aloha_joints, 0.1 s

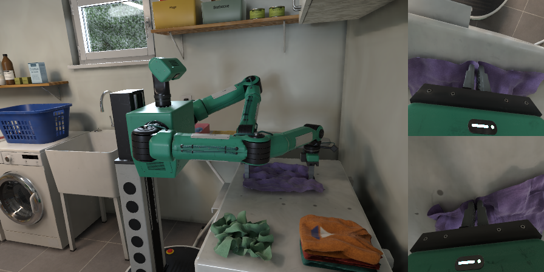R joints 87 -1 -91 55 -93 87 56, 698 71 13, 1 0 -100, -1 -100 0, 7. L joints 112 24 -121 126 95 -62 95, 413 71 13, 0 0 -100, 1 100 0, 8. Torso joints 554. Base. Camera 528 -1168 551, -24 94 -26, 97 23 -6
[1.963, 0.421, -2.103, 2.198, 1.664, -1.074, 1.652, 0.07, 1.511, -0.017, -1.581, 0.952, -1.620, 1.523, 0.977, 0.06, 0.554, 0.000, 0.000, 0.000]

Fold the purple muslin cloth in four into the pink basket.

[1.957, 0.420, -2.107, 2.193, 1.660, -1.072, 1.658, 0.05, 1.505, -0.015, -1.584, 0.952, -1.622, 1.519, 0.975, 0.04, 0.553, 0.000, 0.000, 0.000]
